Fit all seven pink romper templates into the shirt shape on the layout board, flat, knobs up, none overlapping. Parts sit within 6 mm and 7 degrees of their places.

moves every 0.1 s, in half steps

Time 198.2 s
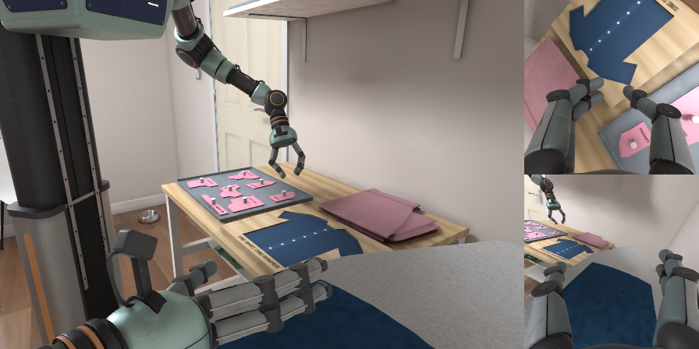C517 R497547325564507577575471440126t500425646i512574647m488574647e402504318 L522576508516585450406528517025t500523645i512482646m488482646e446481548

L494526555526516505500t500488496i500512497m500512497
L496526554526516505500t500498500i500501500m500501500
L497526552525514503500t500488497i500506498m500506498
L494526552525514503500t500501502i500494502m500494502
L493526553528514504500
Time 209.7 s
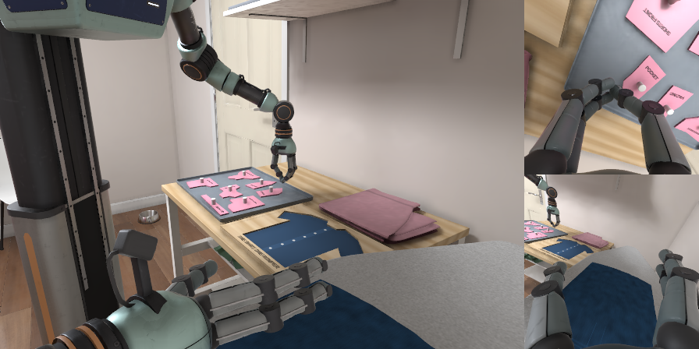C517 R497547325564507577575471440126t500425646i512574647m488574647e402504318 L518591541500600500415500553000t500506645i512496646m488496646e450492540

L484498515502494499500t500509500i500490500m500490500
L474498525500490500500t500512500i500487500m500487500
L464498535500486500500t500510500
L461498538500484500500
L464502535500484500500
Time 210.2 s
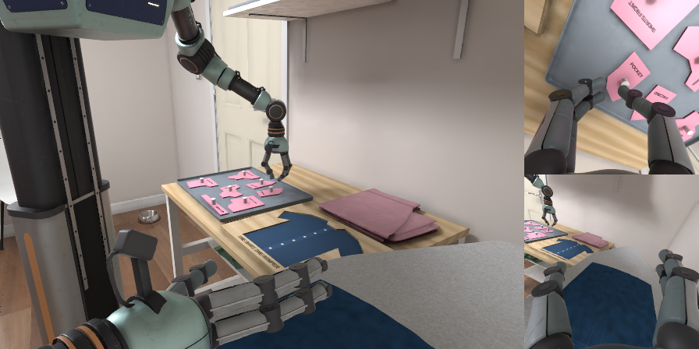C517 R497547325564507577575471440126t500425646i512574647m488574647e402504318 L511591548500600501410500544017t500518645i512484646m488484646e447486545

L469506529500488500500
L479508519499492498500i500499500m500499500
L489506511
L495502504500498500500
hold
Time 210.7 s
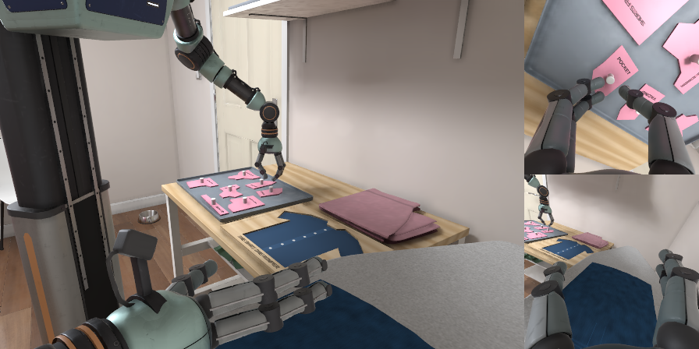C517 R497547325564507577575471440126t500425646i512574647m488574647e402504318 L507593553500600500408500538019t500519645i512482646m488482646e446483547

hold
hold
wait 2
L500510500
L499524498
L499534498
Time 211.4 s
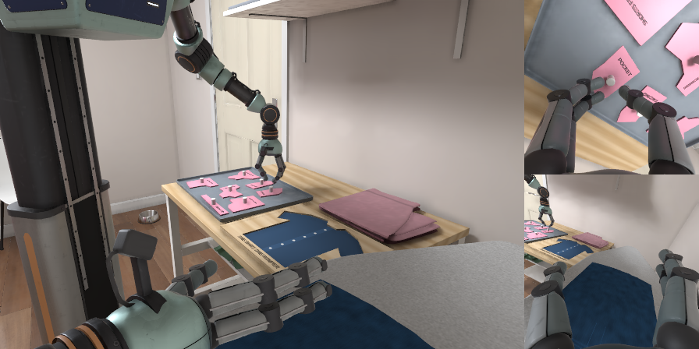C517 R497547325564507577575471440126t500425646i512574647m488574647e402504318 L507595553500600500408500538019t500519645i512482646m488482646e446486545

L497540500
L498536501
L498526501
L499512498
hold
